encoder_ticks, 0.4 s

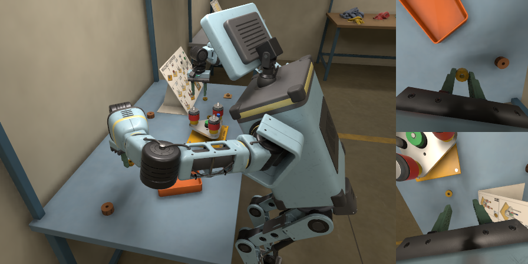R joints 135 48 -93 103 102 -96 -50, 505 -248 155, 0 0 -100, 97 25 0, 50. L joints 141 54 -108 96 -78 88 26, 535 328 122, 1 1 -100, 24 97 1, 28. Torso joints 371. Base. Camera -20 932 774, 34 -76 -56, -91 -41 -1
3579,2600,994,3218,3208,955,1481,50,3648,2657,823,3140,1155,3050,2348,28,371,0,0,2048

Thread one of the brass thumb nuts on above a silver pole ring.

3535,2689,976,3153,3147,973,1142,50,3694,2592,844,3262,1211,3054,2695,18,372,0,0,2048
